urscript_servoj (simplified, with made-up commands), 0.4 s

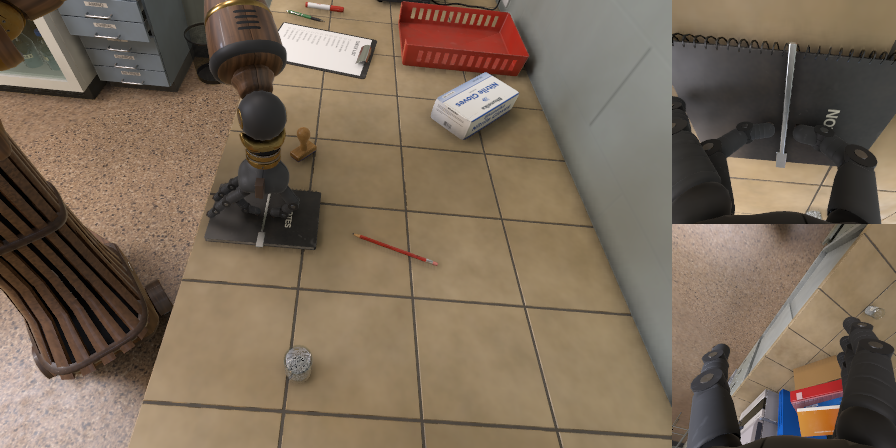R joints 113 -22 4 9 -115 -66, 663 22 373, 0 0 -100, 0 100 0, 126, tips 0 -75 145, 23 74 147, 0 74 147, -23 74 147. L joints -28 109 106 -75 54 64, 452 495 13, 5 -9 -99, 65 76 -4, 18, tips 0 19 128, 23 -103 129, 0 -17 130, -23 -103 129. Torso joints 721. Camera 879 290 636, -42 40 -81, 61 79 8
right: servoj([1.9714, -0.3776, 0.0615, 0.1584, -2.0036, -1.1532])
right: rq_move(0)
right: set_thumb([0.000, -0.075, 0.145])
right: set_index([0.023, 0.074, 0.147])
right: set_middle([0.000, 0.074, 0.147])
right: set_ring([-0.023, 0.074, 0.147])
left: servoj([-0.4873, 1.9014, 1.8479, -1.3064, 0.9428, 1.1251])
left: rq_move(218)
left: set_thumb([0.000, 0.019, 0.128])
left: set_index([0.023, -0.103, 0.129])
left: set_middle([0.000, -0.017, 0.130])
left: set_ring([-0.023, -0.103, 0.129])
set_torso([0.721])

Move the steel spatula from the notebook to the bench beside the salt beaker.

right: servoj([1.9693, -0.3778, 0.0657, 0.1577, -2.0058, -1.1527])
left: servoj([-0.4900, 1.9034, 1.8475, -1.3041, 0.9405, 1.1242])
left: rq_move(235)
left: set_thumb([0.000, 0.014, 0.129])
left: set_index([0.023, -0.102, 0.129])
left: set_middle([0.000, -0.012, 0.130])
left: set_ring([-0.023, -0.102, 0.129])
